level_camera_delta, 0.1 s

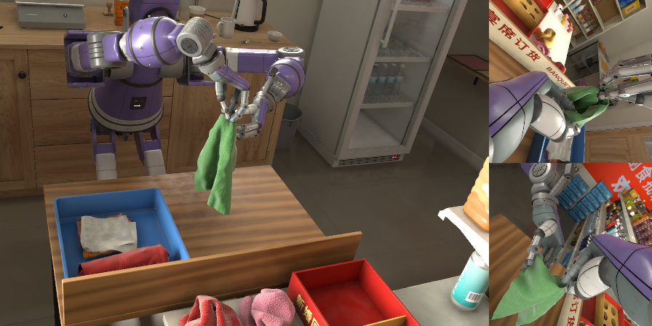R 51 565 1145, 8 98 -17, 92 0 38, 0, tips 11 43 124, 23 50 126, 4 51 126, -12 47 121. L 54 617 1205, -90 8 -43, -42 -42 81, 6, tips 15 -36 124, 21 -58 125, 4 -57 125, -12 -52 122. Base. Camera 927, 8 52 85, 99 -16 0

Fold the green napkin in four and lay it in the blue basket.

R500500500500500500500t507519492i497486494m500494497r500500500 L501497498500500500499t500499500i500501499m500500499r500500500 B500500500
